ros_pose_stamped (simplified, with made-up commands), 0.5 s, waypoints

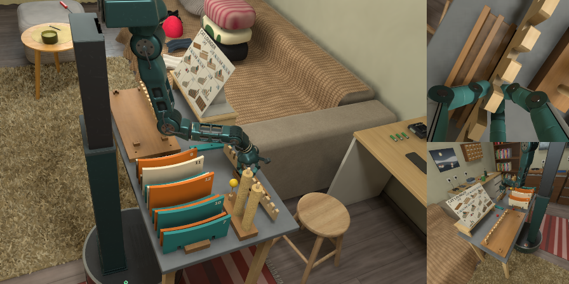R 476 -153 830, 4 -24 -97, -99 -13 0, 5, tips 0 -20 151, 5 3 152, -6 3 152. Base. Camera -171 -1108 2014, 32 68 -66, 93 -34 11
pose: {position: {x: 0.4756, y: -0.1533, z: 0.8301}, orientation: {x: 0.745, y: -0.655, z: 0.093, w: 0.079}}
gripper: {position: 0.0049}
thumb: {thumb_x: 0.0000, thumb_y: -0.0198, thumb_z: 0.1513}
index: {index_x: 0.0052, index_y: 0.0030, index_z: 0.1520}
middle: {middle_x: -0.0055, middle_y: 0.0032, middle_z: 0.1518}
base: {forward: 0.0000, left: 0.0000, turn_left: 0.000}

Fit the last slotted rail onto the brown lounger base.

pose: {position: {x: 0.4390, y: -0.0102, z: 0.9405}, orientation: {x: 0.841, y: -0.523, z: 0.109, w: 0.080}}
gripper: {position: 0.0132}
thumb: {thumb_x: 0.0000, thumb_y: -0.0001, thumb_z: 0.1415}
index: {index_x: -0.0205, index_y: -0.0118, index_z: 0.1318}
middle: {middle_x: 0.0184, middle_y: -0.0105, middle_z: 0.1319}
